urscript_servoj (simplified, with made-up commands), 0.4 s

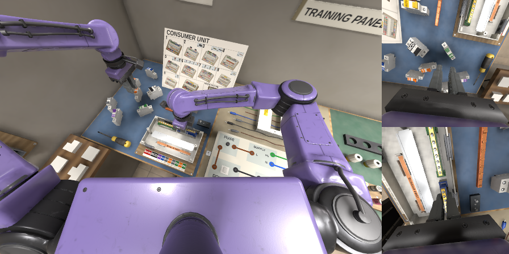R joints 85 17 85 109 -65 -103 -125, 372 31 74, 0 0 -100, 93 -36 1, 12. L joints 144 31 23 98 -24 -73 117, 520 262 186, 0 0 -100, -93 36 0, 19. Torso joints 775. Base. Head 0 64. Camera 113 0 620, 44 0 -90, -1 -100 0
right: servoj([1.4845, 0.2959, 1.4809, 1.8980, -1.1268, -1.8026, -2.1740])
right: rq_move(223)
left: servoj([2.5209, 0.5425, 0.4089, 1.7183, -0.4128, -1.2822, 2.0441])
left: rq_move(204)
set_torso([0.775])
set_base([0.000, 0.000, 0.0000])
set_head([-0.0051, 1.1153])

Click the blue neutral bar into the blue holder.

right: servoj([1.4756, 0.2958, 1.4761, 1.8933, -1.1378, -1.7938, -2.1789])
right: rq_move(255)
